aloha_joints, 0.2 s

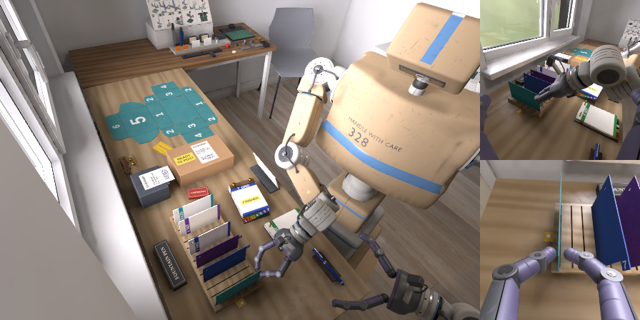R joints 49 -11 -73 66 61 -85 114, 542 -42 109, 68 -18 -71, -25 -97 0, 8, tips 0 -13 146, 0 12 146. L joints 46 46 -34 97 -52 26 150, 454 128 275, 19 -96 -19, -96 -22 16, 126, tips 0 90 135, 0 -90 136. Torso joints 426. Base. Camera 861 111 914, -52 -45 -72, -70 71 7
[0.804, 0.810, -0.596, 1.697, -0.914, 0.462, 2.624, 1.00, 0.000, 0.090, 0.135, 0.000, -0.090, 0.136, 0.847, -0.199, -1.278, 1.155, 1.059, -1.481, 1.989, 0.07, 0.000, -0.013, 0.146, 0.000, 0.012, 0.146, 0.426, 0.000, 0.000, 0.000]

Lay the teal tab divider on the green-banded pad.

[0.805, 0.809, -0.596, 1.696, -0.914, 0.462, 2.624, 1.00, 0.000, 0.091, 0.135, 0.000, -0.090, 0.137, 0.847, -0.198, -1.278, 1.156, 1.060, -1.481, 1.989, 0.01, 0.000, -0.009, 0.146, 0.000, 0.008, 0.146, 0.426, 0.000, 0.000, 0.000]
